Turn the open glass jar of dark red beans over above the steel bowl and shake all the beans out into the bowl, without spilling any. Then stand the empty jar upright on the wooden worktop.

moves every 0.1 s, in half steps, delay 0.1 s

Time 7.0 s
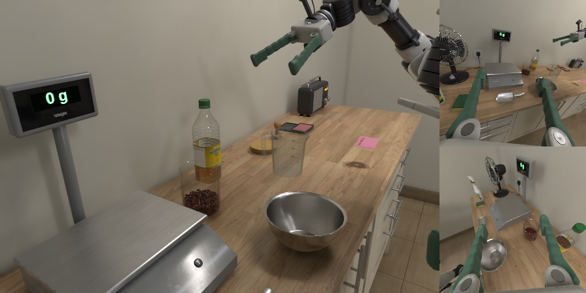C521 R526528459425547453445496584124e644536497 L524545302446512583584501555124e609544174

hold
R496496500501500497500
R487490501501502493500
R470486502503506488500
R452486505507508480500
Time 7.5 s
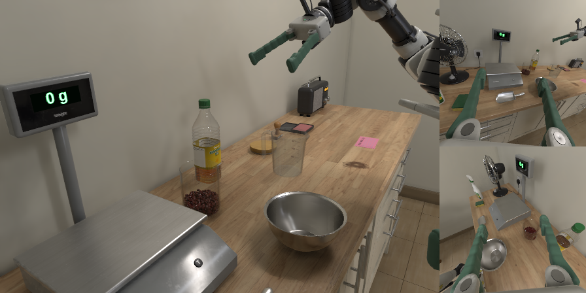C521 R524526460426550455446498584124e642534499 L525544302446512583584501555124e609544174

R443508509508510477500e426428525
R444544517507512480500e455446513
R456572523505512487500
R472590525503510497500
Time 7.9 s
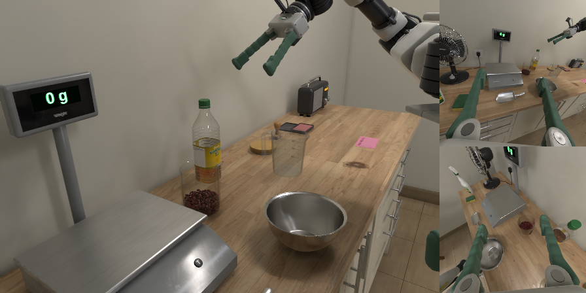C521 R512532462432563462453501588124e628520503 L524545302446512583584501555124e609544174

R483600522501510502500
R489602520500508504500e539530490
R489602516501506506500e535532489
R488604514499506507500e535528489
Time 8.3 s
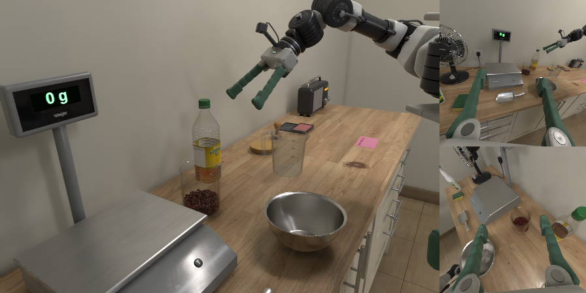C521 R508553467430563467458501591124e632523502 L524545302446512583584501555124e609544174

R492604512498506505500e527526491
R491604510498506505500e519528494
R488604507500506504500e506526498
R486606504500506504500e497528499
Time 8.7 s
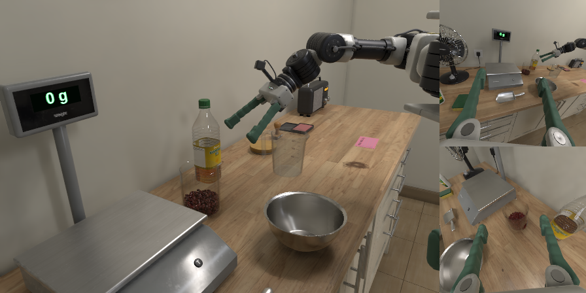C521 R505576469427561469461501592124e637528501 L524544302446512583584501555124e609544174

R483602501e486522504
R481592497499504503500e476520506
R485572496e478520505
R489550496
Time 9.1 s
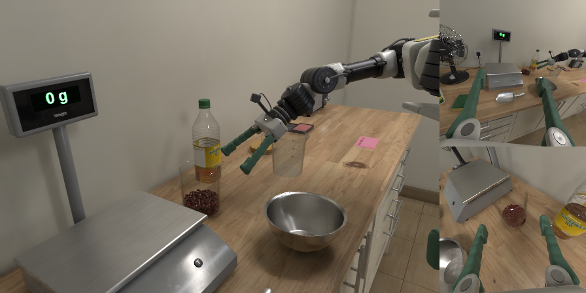C521 R501597469425559470464500593124e633533502 L524544302446512583584501555124e609544174

R494526496
R497510499
R500502500
hold
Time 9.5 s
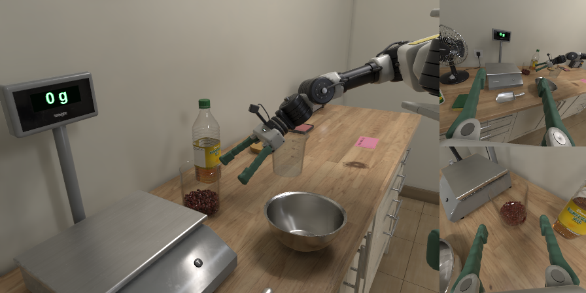C521 R500603469425559471464500593124e630535502 L524544302446512583584501555124e609544174

hold
R492506497
R482514493
R467524490
R457532486
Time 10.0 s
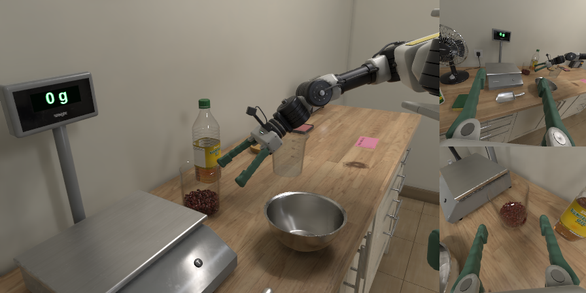C521 R497605468425559471464500593124e628535503 L524545302446512583584501555124e609544174

R453536483e437508510
R453536483e434502509
R454534485e425486508
R456534484e418472507
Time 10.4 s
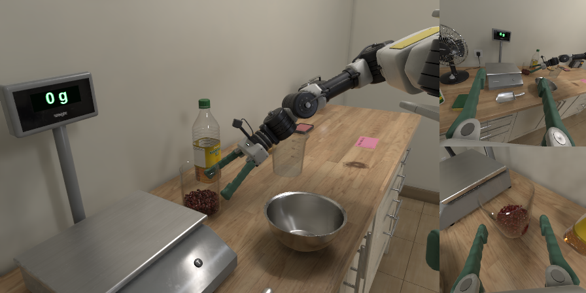C521 R487613464425559471464500593124e614535505 L524544302446512583584501555124e609544174

R463530485e427474503
R470524487e439482500
R482516493e460492498
R489510496e478496499
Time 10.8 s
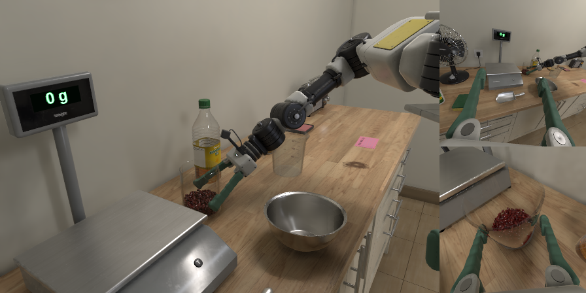C521 R479619461425559470464500593124e598530506 L524545302446512583584501555124e609544174

hold
hold
hold
R499500498500500500460
R500500500500500500460
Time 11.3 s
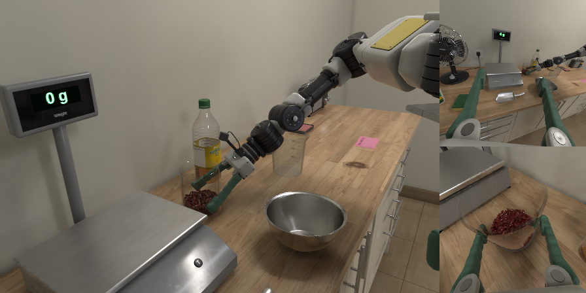C521 R478619461425559471464500593124e595529506 L524545302446512583584501555124e609544174

R500500500500500500460
R501500502500500500460
R500500500500500500490
R500500500500500500490
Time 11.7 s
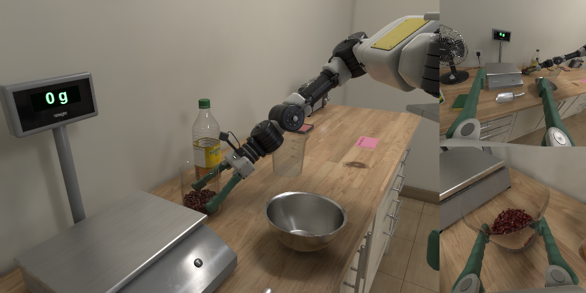C521 R478619460425559471464500593112e595529506 L524545302446512583584501555124e609544174

R500500500500500500490
hold
hold
hold
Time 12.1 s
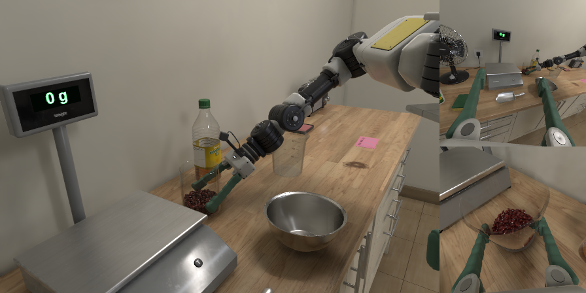C521 R478619460425559471464500593112e595529506 L524545302446512583584501555124e609544174

hold
R500490500
R500478500
R501452497501496502500e526492504
R509432496501492502500e539490505
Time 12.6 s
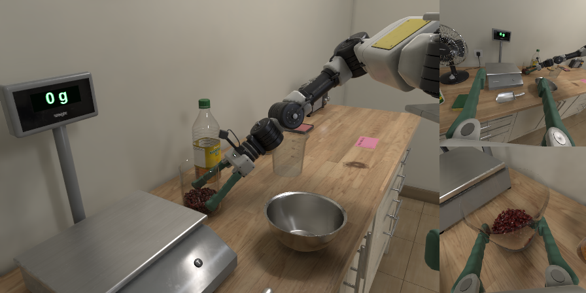C521 R478615460425559470463500593112e598529506 L524545302446512583584501555124e609544174

R526418489499484503500
R539414483498474501500
R553424477495470498500
R566440472491470495500
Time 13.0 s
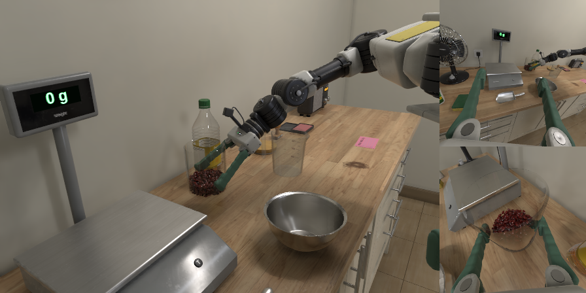C521 R487599457432559457448502585112e610527506 L524544302446512583584501555124e609544174

R577454467491470493500
R583462464490470491500e543498494
R586468463489472490500
R586472463488474488500
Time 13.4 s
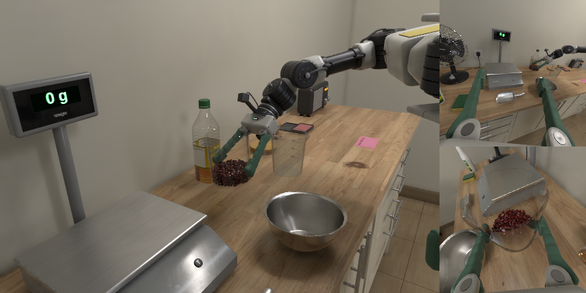C521 R502591451445560442433510574111e618525505 L524545302446512583584501555124e609544174

R591480463487474486500
R593482462487474486500e525488493
R594484462488474483500e522490495
R593486462490474482500e516490497
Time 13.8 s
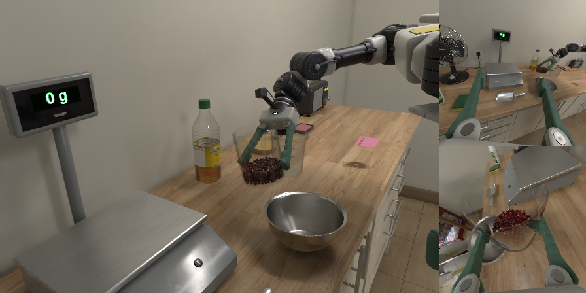C521 R524587442466559427421525557111e626522504 L524544302446512583584501555124e609544174

R594492462490474482500e511488495
R595492463491474484500e511484495
R595494463492474482500e506486498
R593494464492474482500
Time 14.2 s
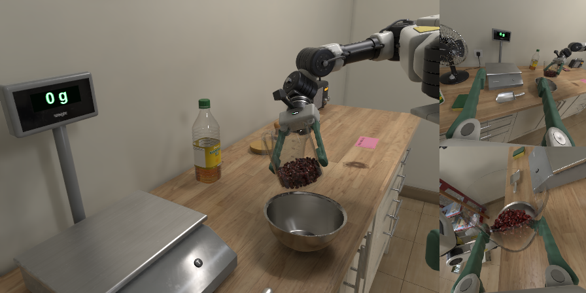C521 R545586435488558420416538540111e629519503 L524544302446512583584501555124e609544174

R592496465493474479500
R590496466493474479500
R588498467495474478500e477490503
R584498468495474478500e475496507
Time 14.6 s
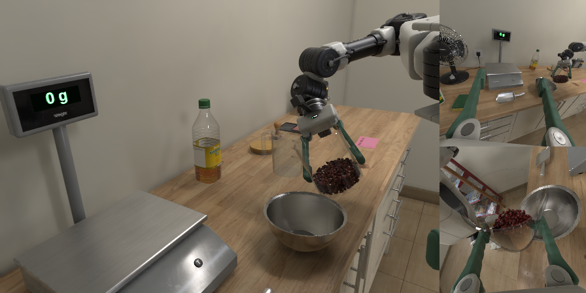C521 R562586428509556417417550524111e628516503 L524544302446512583584501555124e609544174

R574500475498476479500e468496507
R561500480498478481500
R541500484498484486500
R524498490498490490500
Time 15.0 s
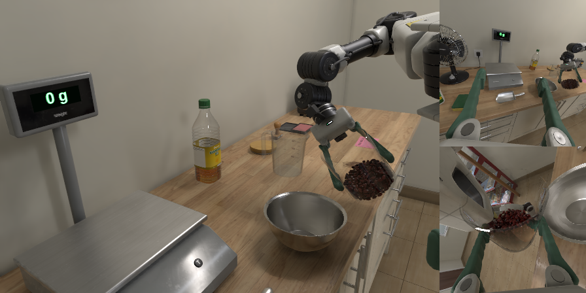C521 R578586423532552421422562509111e621515505 L524545302446512583584501555124e609544174

R512496497
hold
R502498499
hold
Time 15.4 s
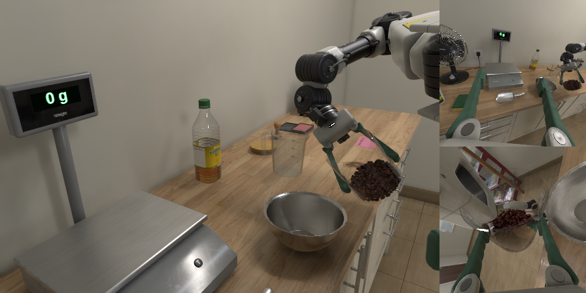C521 R579586422534551421423564508111e620515505 L524545302446512583584501555124e609544174

hold
hold
hold
hold
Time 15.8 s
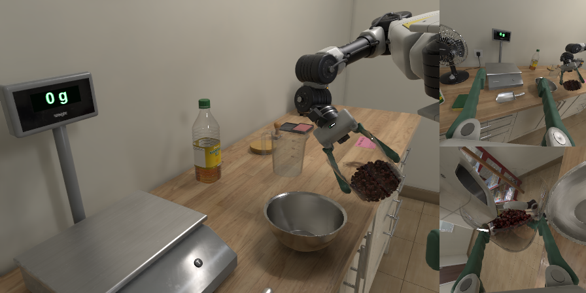C521 R579586422534551421424564508111e620515505 L524545302446512583584501555124e609544174

hold
hold
R500496500500502496500
R501496497502504488500
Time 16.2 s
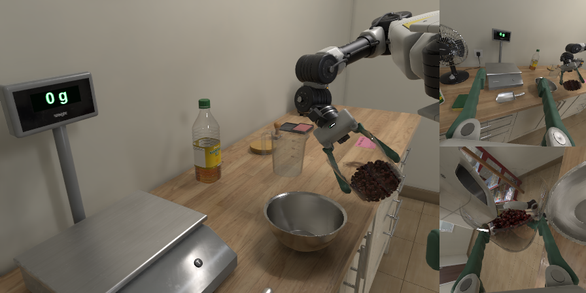C521 R579586422535550421424565508111e619515505 L524545302446512583584501555124e609544174

R504496494505508481500
R503498492506512473500
R502500490506514469500
R501502491505514467500
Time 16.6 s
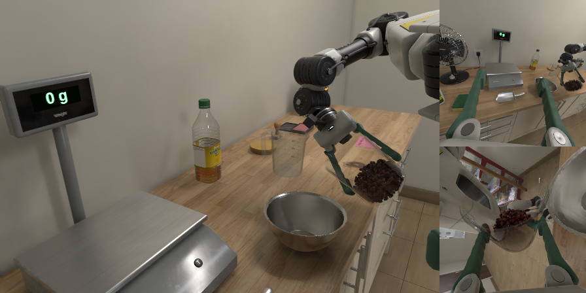C521 R580586421538547420440578517111e616515505 L524545302446512583584501555124e609544174

R497502493507512466500e476514504
R496500491507512466500
R493498490507512466500
R492498491507510466500
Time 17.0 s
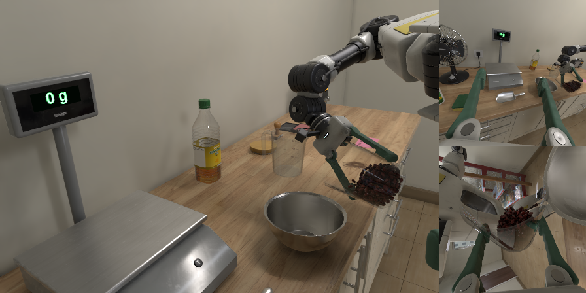C521 R579587419542541419464589527111e611518506 L524545302446512583584501555124e609544174

R490496491505510467500
R490492491505510465500
R489490494505510465500
R488488492505508467500
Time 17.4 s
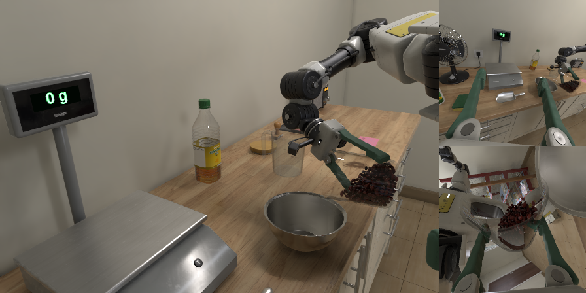C521 R577586417545534418488594533111e605519506 L524545302446512583584501555124e609544174

R486488493506508469500
R484486494504506470500
R483486496502506473500
R486488497502504475500
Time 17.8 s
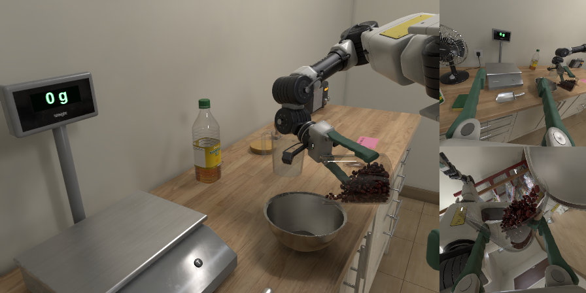C521 R573584416548526416515592537111e598522506 L524545302446512583584501555124e609544174

R486488497502504475500
R486488497501504478500
R486488497501504478500
R486486497500502476500
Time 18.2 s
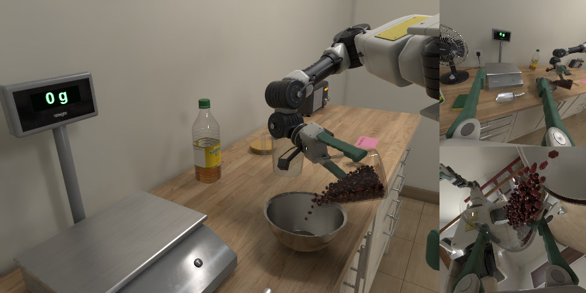C521 R571582415550519415531587538111e594523506 L524545302446512583584501555124e609544174

R484484498500502476500
R482484499501502478500
R482482499499502478500
R482482499499502477500
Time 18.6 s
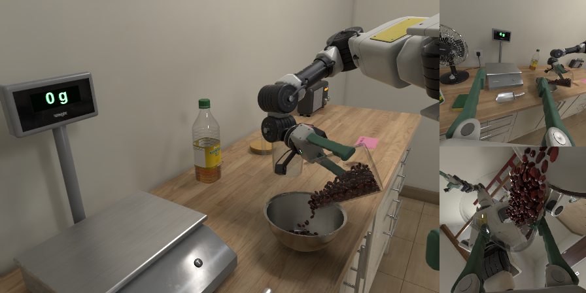C521 R567579415551511415547580538111e589525505 L524545302446512583584501555124e609544174

R482480499500502476500
R481478502498502475500
R477476503497502473500
R477476501498500470500
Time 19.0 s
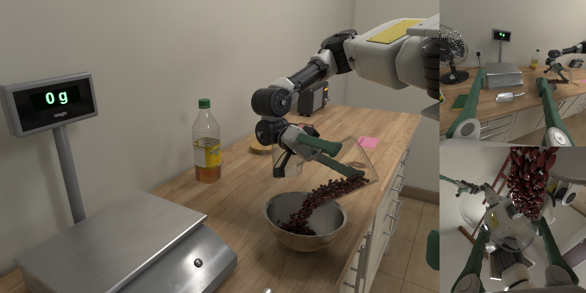C521 R562574415551499414564567537111e584527504 L524545302446512583584501555124e609544174

R475474502497500467500
R473474503496500465500
R477480503496500471500
R486482502496500480500
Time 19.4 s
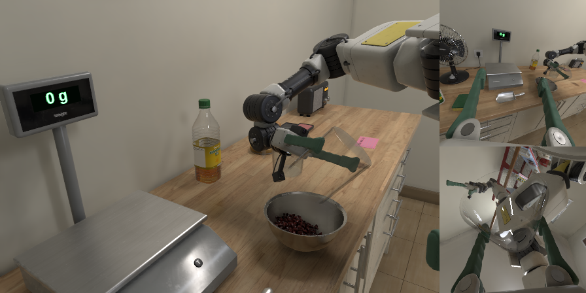C521 R556569416549485414579550536111e578530502 L524545302446512583584501555124e609544174

R498474501
R510462498499500498500
R512468497
R501502502
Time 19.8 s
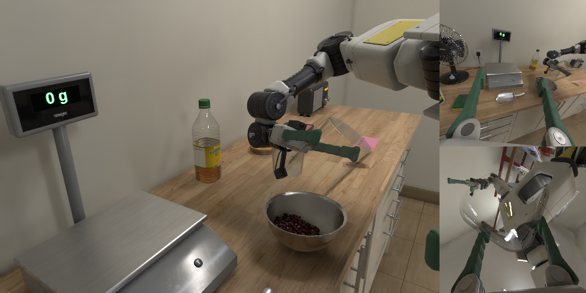C521 R557563415549482415580547536111e584526504 L524544302446512583584501555124e609544174

R488534507
R491520504
R505478496
R514464492
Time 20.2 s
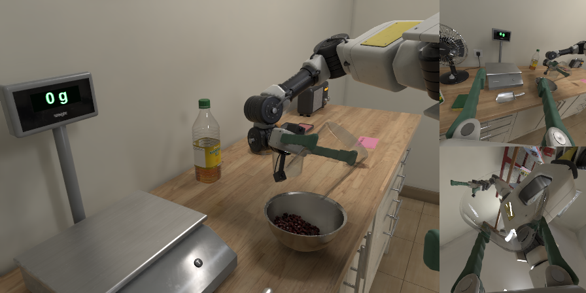C521 R555566416548481414581547535111e580529503 L524545302446512583584501554124e609544174

R506498499 L507498497
R491534508
R483532507e451518486
Re473506494
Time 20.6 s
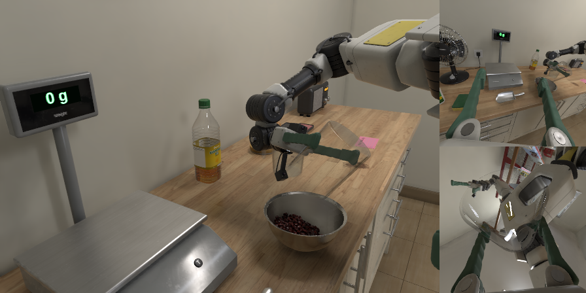C521 R555568417547481414582547534111e579529502 L524545302446512583584501555124e609544174

R500500496
hold
hold
R503502501502500504500
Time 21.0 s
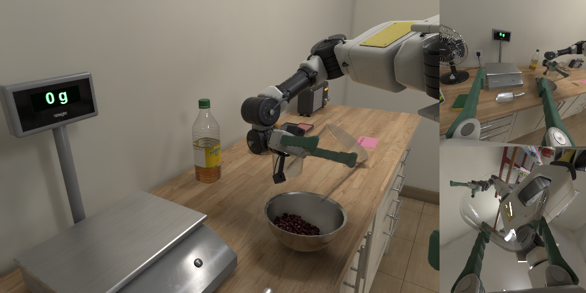C521 R556568416548482414581547535111e577530502 L525544301446512583584501555124e609544174

R506506499502500510500
R518510497502500521500
R526512495504500529500
R531512495504500535500
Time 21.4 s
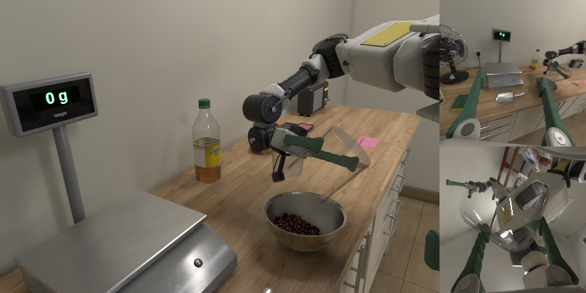C521 R559570415550490414573557536111e580528503 L524545302446512583584501555124e609544174

R529512496503500538500
R527512497501500539500
R528512499501498537500
R530510500501498537500
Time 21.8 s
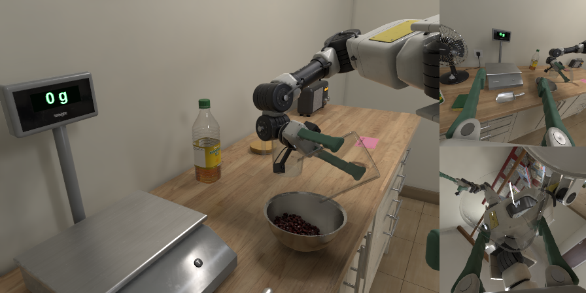C521 R565573415551507414553576538111e589525505 L524545302446512583584501555124e609544174

R529510501499496538500e538498503
R521510504499496538500
R512510508498498536500
R501512513496500537500
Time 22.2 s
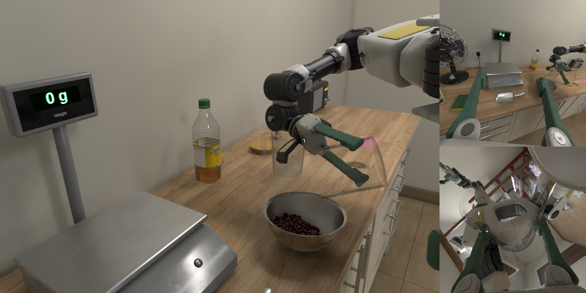C521 R570576415549519415532587538111e596525506 L524545302446512583584501555124e609544174

R492512517496500537500
R482512523499502538500
R470512526499504538500
R459510531496504537500
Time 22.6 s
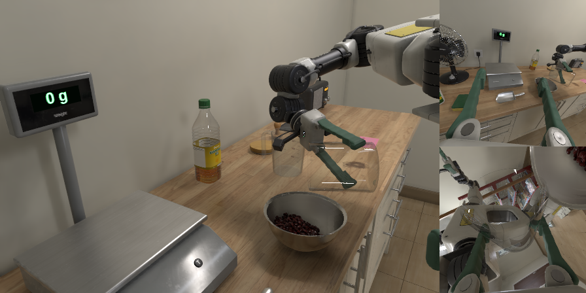C521 R567579420541530414506593536111e602523506 L524545302446512583584501555124e609544174

R451510532498506536500
R443506533500510535500
R439502535500512535500e522504499
R433500537500514535500
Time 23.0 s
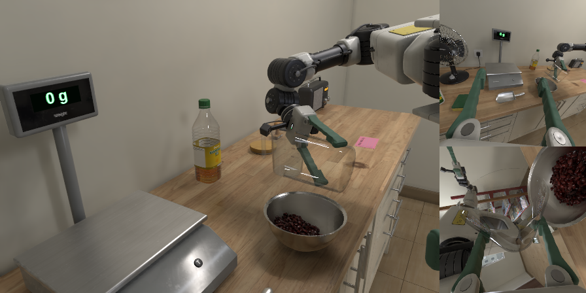C521 R554581428525539411480592535111e607522506 L524545302446512583584501555124e609544174

R429498537502514534500
R426496536503516533500
R424496535506518534500
R424494535507518532500
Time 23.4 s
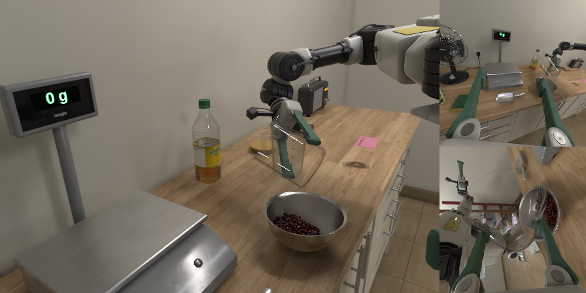C521 R537581436504545411461583540111e610523506 L524545302446512583584501555124e609544174

R422494536509520531500e516512497
R421494534511520530500e518516501
R420496532511520530500
R424504531514522527500
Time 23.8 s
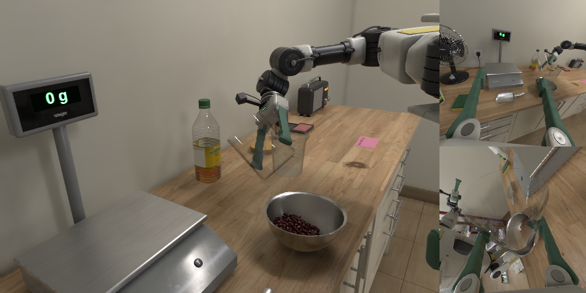C521 R520580443481550415450569552111e612525506 L524545302446512583584501555124e609544174

R424508531516524526500
R428516529519524524500
R431522527520524522500
R435530526522522521500e500512500
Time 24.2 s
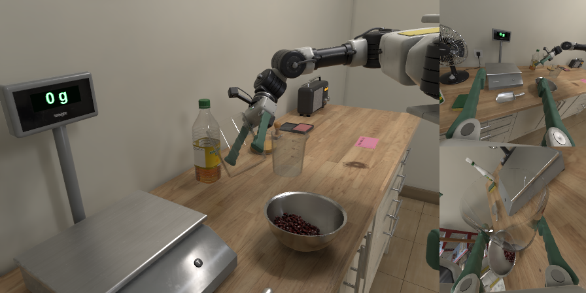C521 R504584450458555428450552569111e613526506 L524545302446512583584501555124e609544174

R435536526524522520500
R437542525524522520500
R445550524526520519500
R449552522528518520500
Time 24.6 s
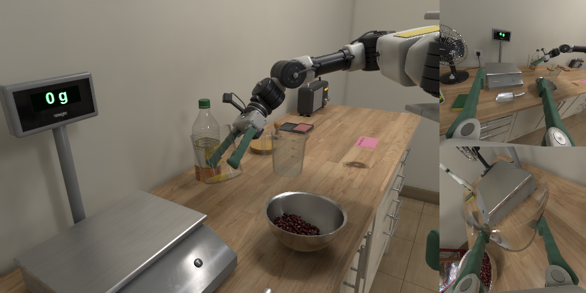C521 R490594456439559447455530584111e610527506 L524545302446512583584501555124e609544174

R452554521529516518500
R460556517529514518500
R464556513529512518500e464508502
R477558508520510511500e463508496
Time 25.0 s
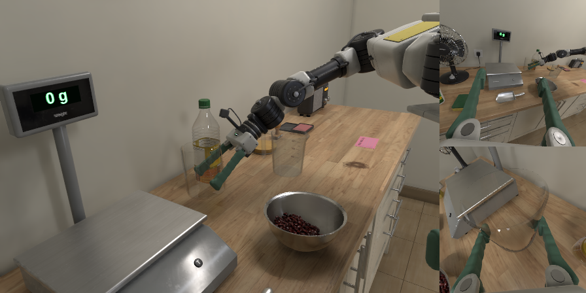C521 R480607460427559467462504592111e603527506 L524545302446512583584501555124e609544174

R487556506507506506500e462504497
R494546502e468502496
R499536498e475502498
R501524497e486504497
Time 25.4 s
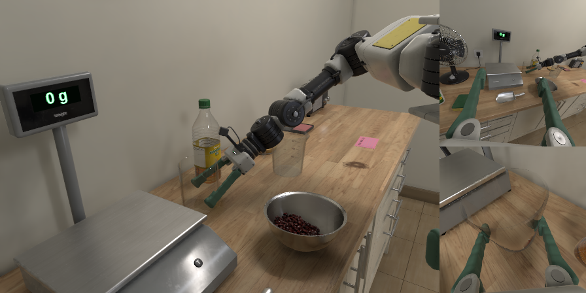C521 R478618461424558471464500593111e595528506 L524545302446512583584501555124e609544174

R504514498
R502504499
R502504499501500497500
hold
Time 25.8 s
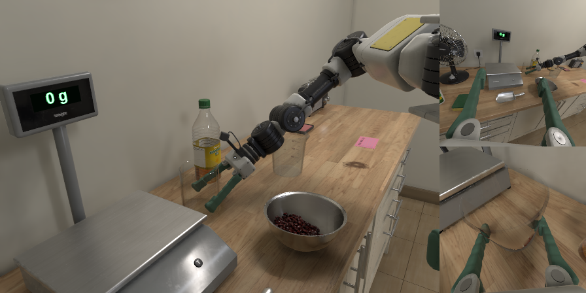C521 R478619461424558471464500593111e595529506 L524545302446512583584501555124e609544174

hold
R499504498500500500513
hold
hold
hold
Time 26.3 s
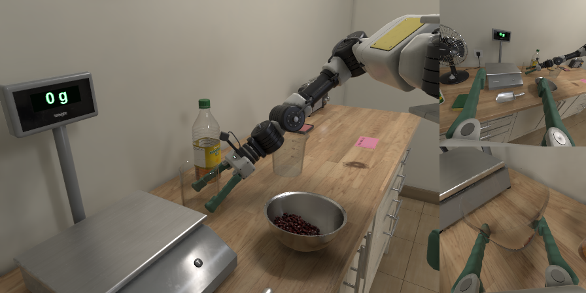C521 R478619461424558471464500593111e595529506 L525545302446512583584501555124e609544174

hold
hold
R503498501
R508494503
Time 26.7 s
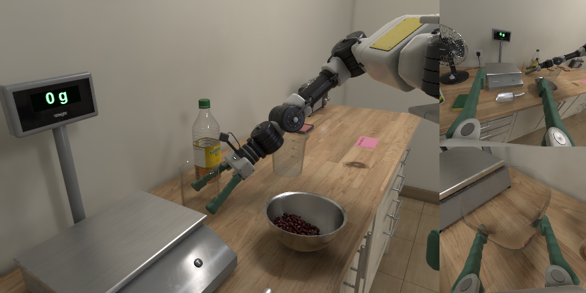C521 R478620460424559471464500593124e594529506 L524545302446512583584501555124e609544174

R516488506
R531474511
R545458518
R557442521
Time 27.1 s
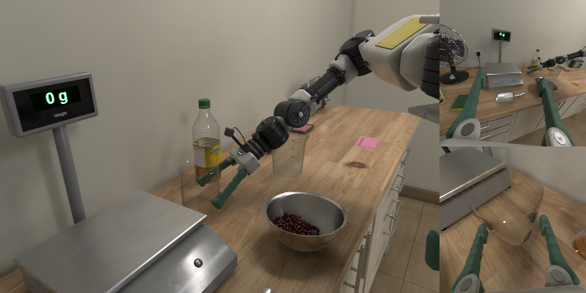C521 R483616462424559471465500593124e600528506 L524545302446512583584501555124e609544174

R564430523e608490493
R562422523e603490486
R555414522e592486482
R548412516e579478481
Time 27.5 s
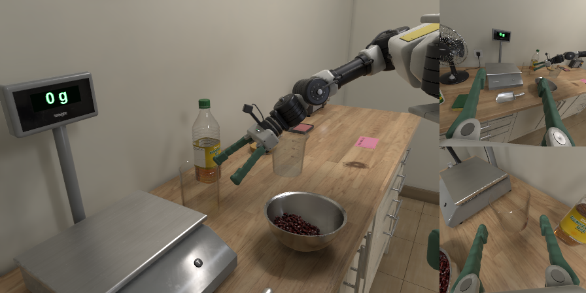C521 R498597468424558472465500594124e627525504 L524545302446512583584501555124e609544174

R539414514e562480482
R525434509
R513458505
R505480502
